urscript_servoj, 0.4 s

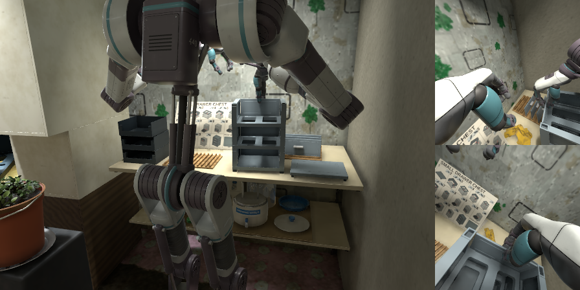R joints 57 26 -48 116 30 -94 44, 645 2 1073, 2 1 -100, 97 25 2, 0, tips 22 48 153, 30 67 154, 6 69 154. L joints 47 46 -15 114 76 -71 14, 656 197 1220, 6 -45 -89, -84 45 -29, 44, tips 21 -26 154, 30 -90 155, 5 -91 155. Torso joints 554. Base. Camera -778 -481 1253, 86 44 -27, 45 -89 -3
servoj([0.9986, 0.4534, -0.8428, 2.0282, 0.5275, -1.6461, 0.7691]) # right
rq_move(255) # right
set_thumb([0.022, 0.048, 0.153]) # right
set_index([0.030, 0.067, 0.154]) # right
set_middle([0.006, 0.069, 0.154]) # right
servoj([0.8201, 0.8023, -0.2672, 1.9898, 1.3332, -1.2437, 0.2429]) # left
rq_move(160) # left
set_thumb([0.021, -0.026, 0.154]) # left
set_index([0.030, -0.090, 0.155]) # left
set_middle([0.005, -0.091, 0.155]) # left
set_torso([0.554])
set_base([0.000, 0.000, 0.0000])

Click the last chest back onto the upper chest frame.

servoj([0.9840, 0.4555, -0.8507, 2.0190, 0.5135, -1.6263, 0.7666]) # right
set_thumb([0.025, 0.073, 0.143]) # right
set_index([0.029, 0.051, 0.148]) # right
set_middle([0.007, 0.061, 0.151]) # right
servoj([0.8253, 0.8007, -0.2684, 1.9858, 1.3335, -1.2450, 0.2414]) # left
rq_move(159) # left
set_index([0.030, -0.091, 0.155]) # left
set_torso([0.553])
set_base([0.000, 0.000, 0.0001])
